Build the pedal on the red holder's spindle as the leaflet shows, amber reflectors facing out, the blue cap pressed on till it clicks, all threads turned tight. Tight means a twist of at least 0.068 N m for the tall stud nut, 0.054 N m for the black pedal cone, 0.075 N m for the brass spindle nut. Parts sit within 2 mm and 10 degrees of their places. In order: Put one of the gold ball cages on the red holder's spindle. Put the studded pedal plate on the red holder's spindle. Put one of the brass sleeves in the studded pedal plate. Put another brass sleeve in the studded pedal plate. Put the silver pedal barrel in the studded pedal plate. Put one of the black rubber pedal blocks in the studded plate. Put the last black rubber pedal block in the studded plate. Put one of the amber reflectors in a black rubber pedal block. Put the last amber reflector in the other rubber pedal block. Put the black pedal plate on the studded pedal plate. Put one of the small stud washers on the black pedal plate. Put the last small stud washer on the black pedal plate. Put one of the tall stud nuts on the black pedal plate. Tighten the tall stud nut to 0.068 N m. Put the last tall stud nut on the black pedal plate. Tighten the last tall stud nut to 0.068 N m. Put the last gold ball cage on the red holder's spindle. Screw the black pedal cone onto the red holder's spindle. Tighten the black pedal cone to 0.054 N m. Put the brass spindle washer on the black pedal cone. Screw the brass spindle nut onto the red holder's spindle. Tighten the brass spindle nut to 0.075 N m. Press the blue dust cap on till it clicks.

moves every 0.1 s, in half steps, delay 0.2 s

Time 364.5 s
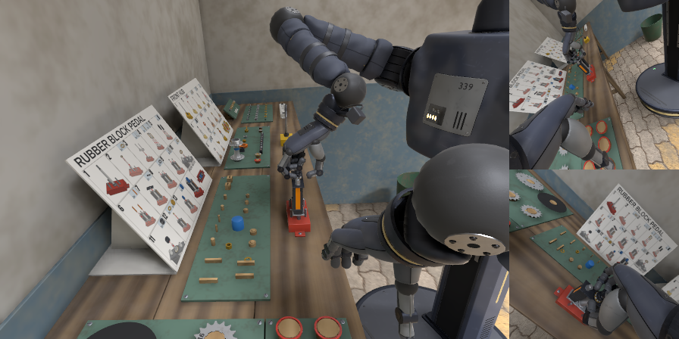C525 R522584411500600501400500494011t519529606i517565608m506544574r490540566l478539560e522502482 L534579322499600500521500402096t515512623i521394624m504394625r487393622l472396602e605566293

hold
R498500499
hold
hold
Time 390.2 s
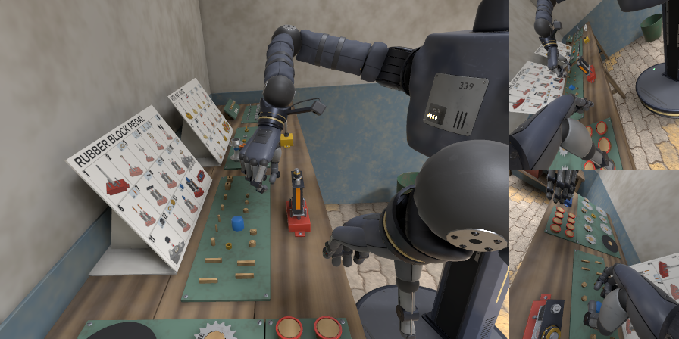C525 R500586401500600500456501410011t518528606i518565608m506543574r490540566l479539559e522514499 L534579322499600500521500402096t515512623i521394624m504394625r487393622l472396602e605566293

R473522483499464502500
R473524483499464502500
R473524483499464502500
R472524480500464500500
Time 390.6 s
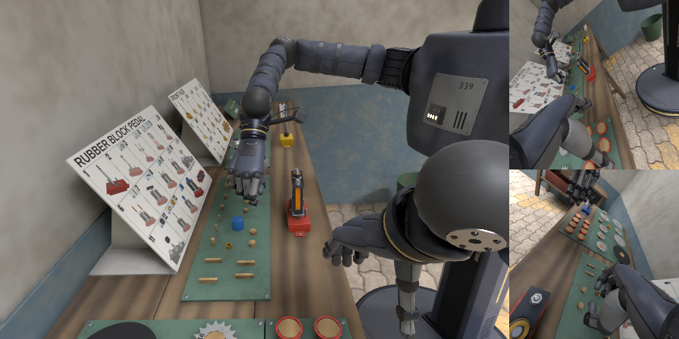C525 R495590398500600500478500402011t518528606i518565608m506543574r490540566l479539559e520520496 L534579322499600500521500402096t515512623i521394624m504394625r487393622l472396602e605566293

R472524480500464500500
R474524481499464502500e489540458
R473524483499464502500e490534451
R473522483499464502500
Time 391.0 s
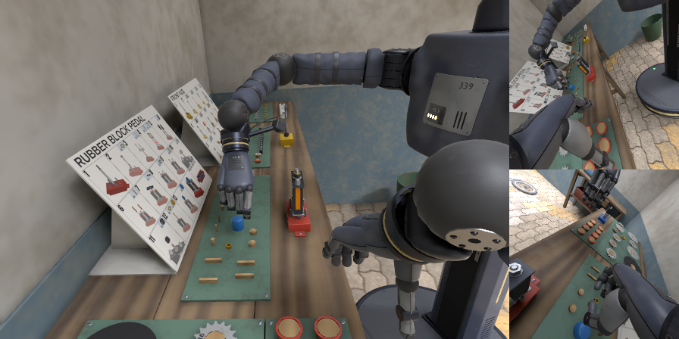C525 R488596393500600500508500400011t518528606i518565608m506543574r490540566l479539559e516533487 L534579322499600500521500402096t515512623i521394624m504394625r487393622l472396602e605565293

R473522483500464500500
R473522483500464500500
R474524481500464500500
R476522482501466503500
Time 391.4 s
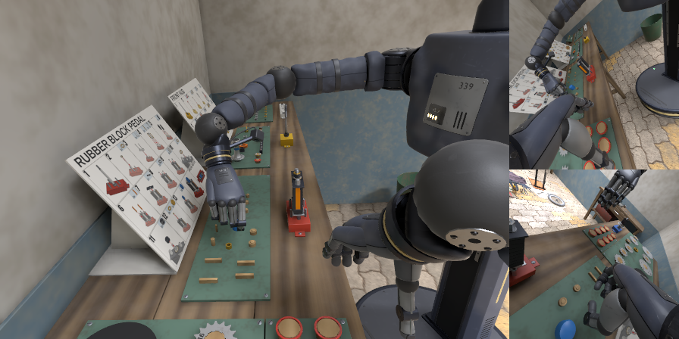C525 R483600390501600500532500405011t518528606i518565608m506543574r490540566l479539559e515539478 L534579322499600500521500402096t515512623i521394624m504394625r487393622l472396602e605566293

R481520486501472503500
R486520492500482500500
R495522497500492500500
R497514501
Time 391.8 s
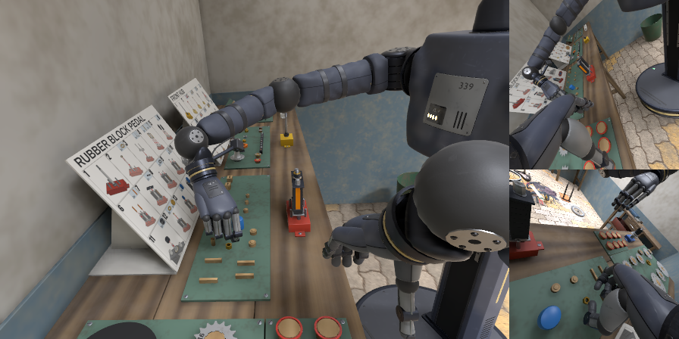C525 R478605386500600500553500415011t518528606i518565608m506543574r490540566l479539559e516545461 L534579322499600500521500402096t515512623i521394624m504394625r487393622l472396602e605566293

R499504502
hold
hold
hold
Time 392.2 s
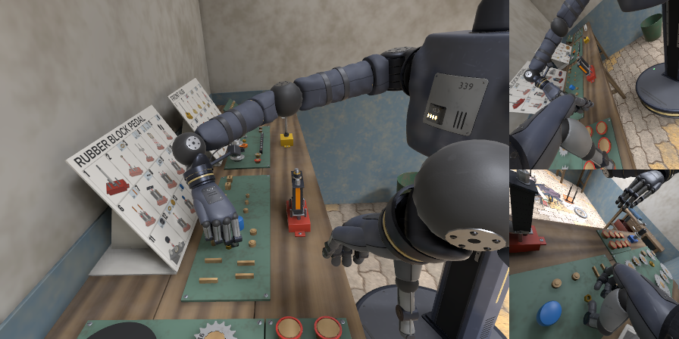C525 R478608386500600500554500416011t518528606i518565608m506543574r490540566l479539559e517547457 L534579323499600500521500402096t515512623i521394624m504394625r487393622l472396602e605566293

R500506500500496500500
R500512500500494500500
R501520498
R500524500500498500500
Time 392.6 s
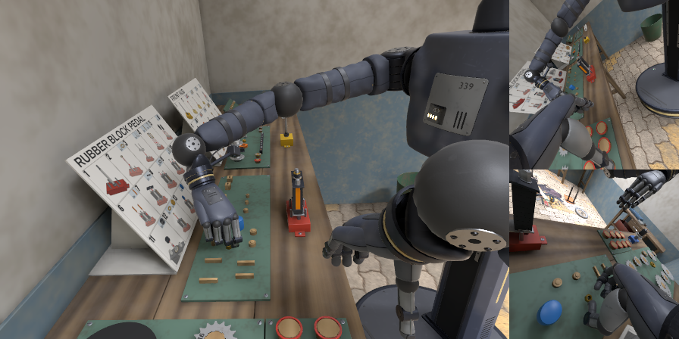C525 R478609386500600500556500417011t518528606i518565608m506543574r490540566l479539559e517547457 L534579323499600500521500402096t515512623i521394624m504394625r487393622l472396602e605566293

R502520501
R502512501
R500506500
hold
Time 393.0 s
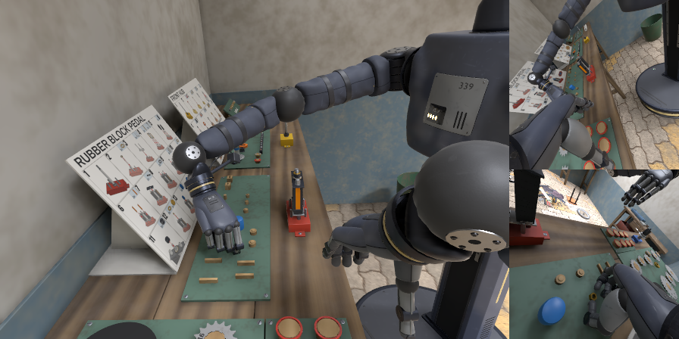C525 R478613386500600500557500418011t518528606i518565608m506543574r490540566l479539559e518550454 L534579322499600500521500402096t515512623i521394624m504394625r487393622l472396602e605566293

hold
Rt500504500i500495500
Rt500505500
Ri501495500
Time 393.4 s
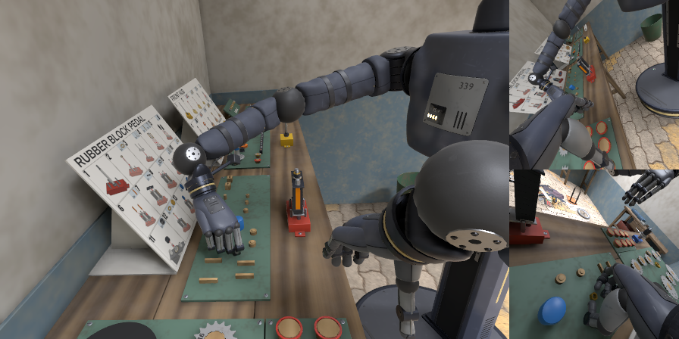C525 R478613386500600500557500418010t518529606i518565608m506543574r490540566l479539559e518550454 L534579322499600500521500402096t515512623i521394624m504394625r487393622l472396602e605566293

Ri501495500
Rt500502500i501495500
Ri500495500
Rt500499499i500499499
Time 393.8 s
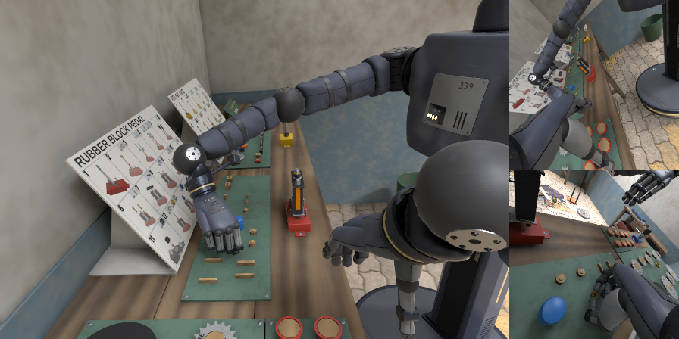C525 R478613386500600500557500418003t518533607i519559608m506543574r490540566l479539559e518550454 L534579322499600500521500402096t515512623i521394624m504394625r487393622l472396602e605566293

Rt500502498i500497497m500500497r500500498l500500498
Rt501503498i501497497r500500497
Rt501505498i501495498m500500497l501500497
Rm500500497r500500497
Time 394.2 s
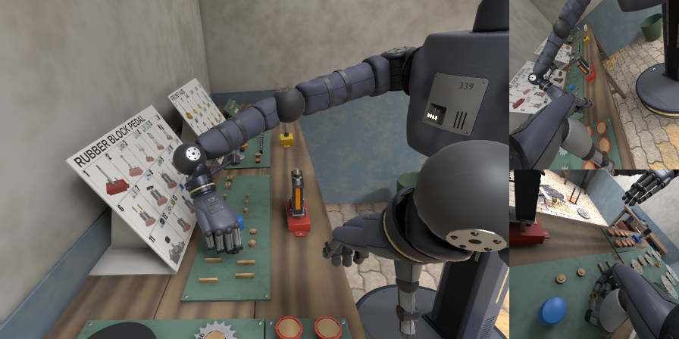C525 R478613386500600500557500418003t517533606i518558608m506543573r490540565l479539558e518550454 L534579322499600500521500402096t515512623i521394624m504394625r487393622l472396602e605566293

Rm500500497r500500497l501501497
Rm500500497
Rm500500497r500500497l500500498
R500492500m500500497l500500498
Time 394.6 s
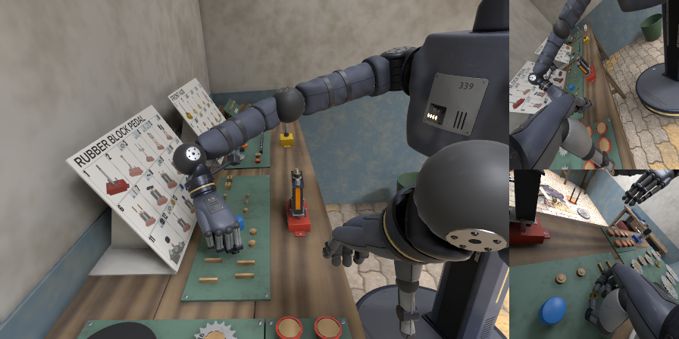C525 R478613386500600500557500418002t518534606i519558608m506543569r490540561l479540555e518550454 L534579322499600500521500402096t515512623i521394624m504394625r487393622l472396602e605566293

R500484500m500500497r500501497l500500498
R502478501
R503478502500502500500m500501498l500501498
R506476506500506500500e491480530
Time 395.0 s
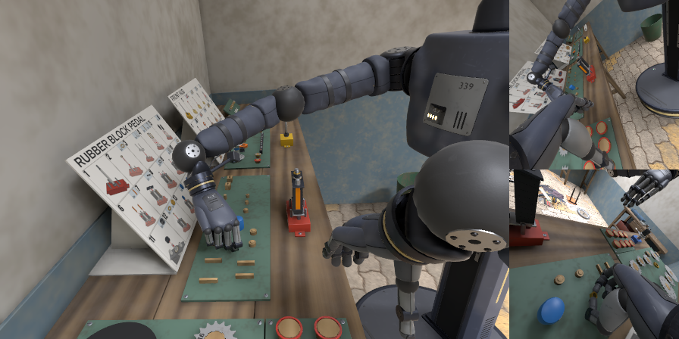C525 R478611386500600500557500418002t518534606i519558608m506543565r491540558l479540553e518549455 L534579322499600500521500402096t515512623i521394624m504394625r487393622l472396602e605566293

R511472509500512500500m500501498r499501499e490474550
R521468515500520500500
R531464522500526500500m500501499r499501499l500501500
R537462523500532500500
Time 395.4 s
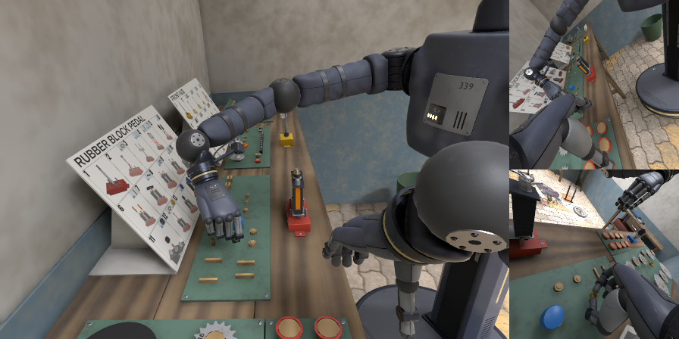C525 R480605388500600500549501413002t518534606i519558608m506545563r490542557l478541551e516544466 L534579322499600500521500402096t515512623i521394624m504394625r487393622l472396602e605566293

R541460525500536500500
R542460526498536499500e506454581
R542460526498534499500
R544464528501534498500
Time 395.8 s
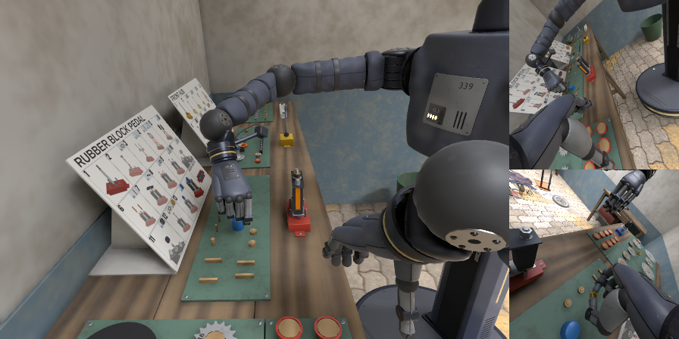C525 R489596394499600500525500403003t518534606i519558608m506545563r490542556l478542551e516535485 L534579322499600500521500402096t515512623i521394624m504394625r487393622l472396602e605566293

R546466529501536498500
R546468529498536499500
R546468531498536499500
R546468531501536498500e526442542
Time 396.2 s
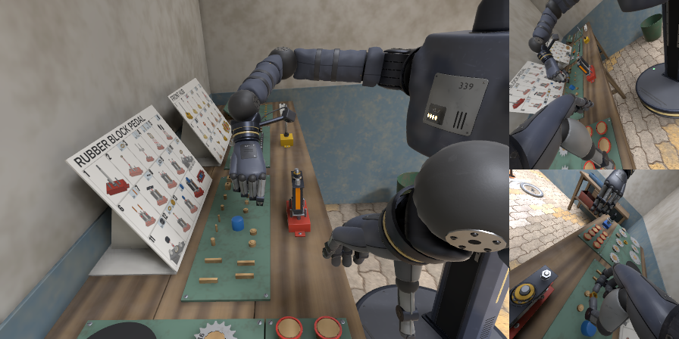C525 R498589400499600500499500400003t518534606i519558608m506545563r490542556l478542551e520525498 L534579322499600500521500402096t515512623i521394624m504394625r487393622l472396602e605566293

R546468529501536498500
R546468529501536498500
R546470529501536498500
R543472529501534498500
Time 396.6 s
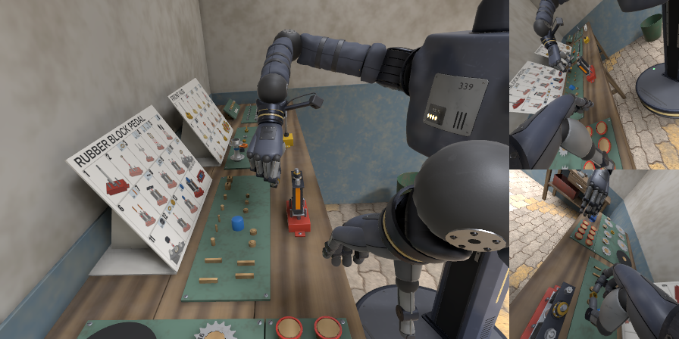C525 R509582406500600500472500404003t518534606i519558608m506545563r490542556l478542551e526514507 L534579322499600500521500402096t515512623i521394624m504394625r487393622l472396602e605566293

R540474527501532498500
R532480520500526500500
R522490514500518500500
R512506507501510498500
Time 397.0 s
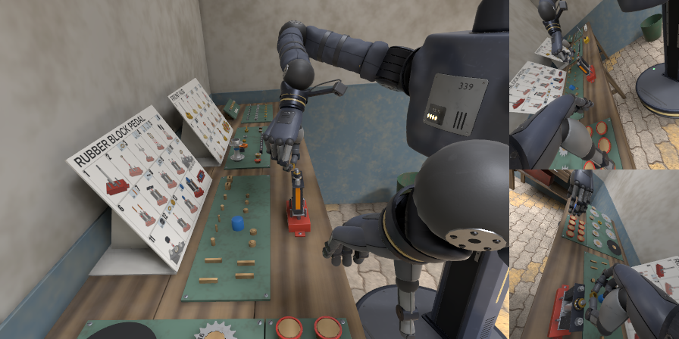C525 R517576412500600500451500413003t518534606i519558608m506545563r490542556l478542551e530509512 L534579323499600500521500402096t515512623i521394624m504394625r487393622l472396602e605566293

R505516503
R503514502
hold
hold
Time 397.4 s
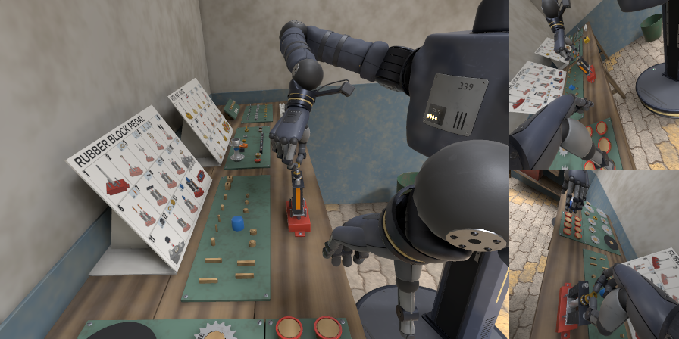C525 R519578413501600500447500415003t518534606i519558608m506545563r490542556l478542551e530510512 L534579322499600500521500402096t515512623i521394624m504394625r487393622l472396602e605566293

hold
Rt499503499i501494497r500501499
hold
hold
R500500500
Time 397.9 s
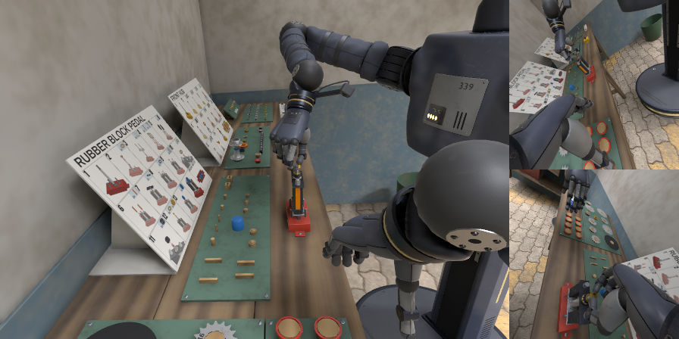C525 R519578413501600500447501415003t518534606i519558608m506545563r490542556l478542551e530510512 L534579322499600500521500402096t515512623i521394624m504394625r487393622l472396602e605566293

R498502499
R498504499
R500506500
R500508500e499496497
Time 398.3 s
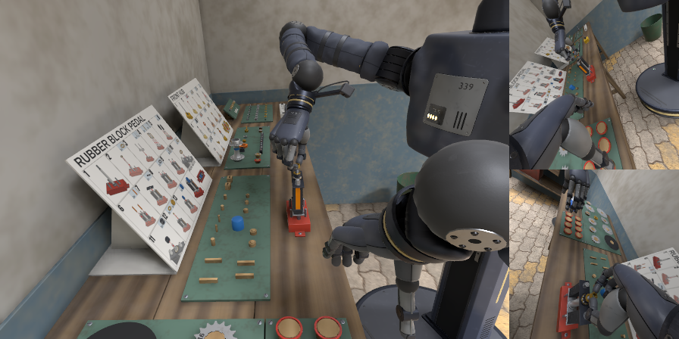C525 R519579413501600500447500415003t517534606i519558608m506545563r490543556l478542551e530510512 L534579322499600500521500402096t515512623i521394624m504394625r487393622l472396602e605566293

R502508501
R500508500
R500508500
hold
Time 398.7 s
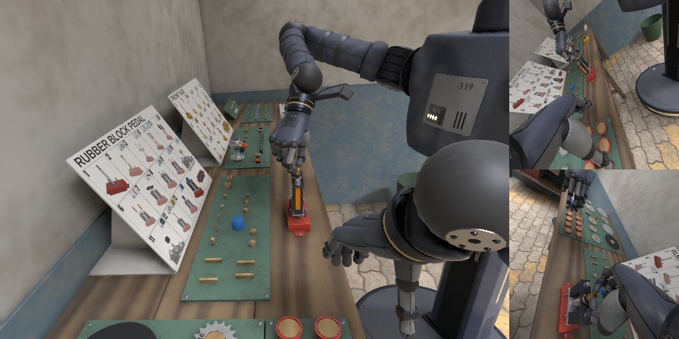C525 R519580413501600500447501415003t517534606i519557608m506545563r490543556l478542551e530510512 L534579322499600500521500402096t515512623i521394624m504394625r487393622l472396602e605566293

hold
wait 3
R501504503502540501500t500502499i500497499e485520486
R501504503502580501500t500499500i500499500
R501504503500596500500t500501500i500499500
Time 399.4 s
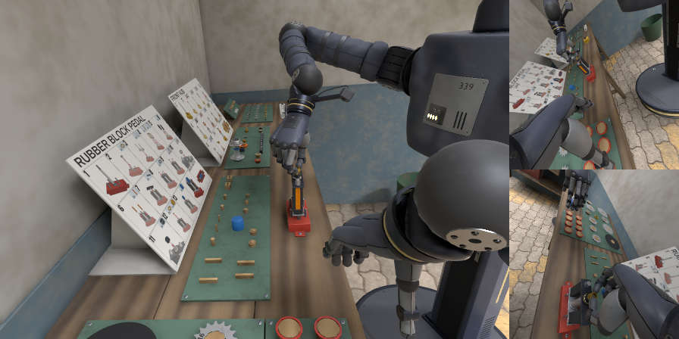C525 R519581413500600500447500415003t517533607i519557608m506545563r490543556l478542551e529511512 L534579323499600500521500402096t515512623i521394624m504394625r487393622l472396602e605566293

R501502503500598500500e469482410
R502500501502598501500t500501500
R502500501502600501500e478476387
R502500501502600501500e486476394
